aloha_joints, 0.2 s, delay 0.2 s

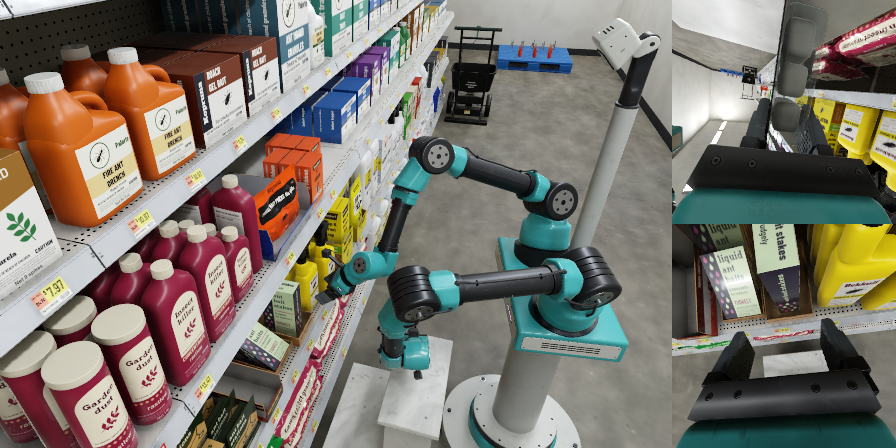R joints -24 68 97 -120 43 -42, 727 115 225, 72 -10 -69, -13 -99 0, 82. L joints 18 74 106 79 40 -3, 440 88 27, 7 -86 -50, 100 9 0, 34. Camera 492 1219 1212, 15 -83 -54, -99 -17 -1
[0.315, 1.297, 1.849, 1.377, 0.696, -0.050, 0.37, -0.419, 1.188, 1.695, -2.097, 0.757, -0.735, 0.87]

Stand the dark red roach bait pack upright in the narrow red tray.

[0.321, 1.184, 1.916, 1.434, 0.703, -0.031, 0.34, -0.419, 1.188, 1.695, -2.097, 0.757, -0.735, 0.87]
